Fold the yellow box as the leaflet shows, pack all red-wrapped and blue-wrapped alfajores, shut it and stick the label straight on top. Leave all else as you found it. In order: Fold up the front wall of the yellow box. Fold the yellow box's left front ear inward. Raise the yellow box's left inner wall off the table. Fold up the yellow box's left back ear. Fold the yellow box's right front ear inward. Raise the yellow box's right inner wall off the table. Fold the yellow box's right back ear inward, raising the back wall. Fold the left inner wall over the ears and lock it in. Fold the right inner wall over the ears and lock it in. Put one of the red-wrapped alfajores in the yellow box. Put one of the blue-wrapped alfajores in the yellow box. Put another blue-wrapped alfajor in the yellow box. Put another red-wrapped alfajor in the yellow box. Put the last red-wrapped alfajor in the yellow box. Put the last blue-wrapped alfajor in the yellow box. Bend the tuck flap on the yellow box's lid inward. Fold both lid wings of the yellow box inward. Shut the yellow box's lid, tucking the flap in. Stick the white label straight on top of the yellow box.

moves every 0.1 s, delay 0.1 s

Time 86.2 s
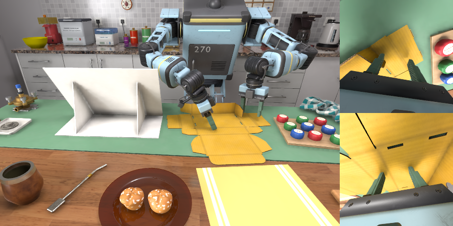C526 R542608447543590503494499600065e473543504 L589603462506600497574494433064e654545500

L499503498500502500500
L496502496499500500500
L493501495499498500500
L490501495500496500500
L489500495501495500500
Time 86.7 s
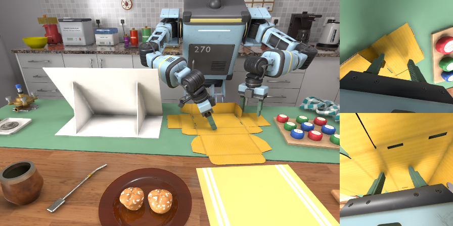C526 R542608447542591503494499600065e473543504 L588602462505600496573493432064e654546499

L490500495500496500500
L494501496500498500500
hold
hold
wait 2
L501502495
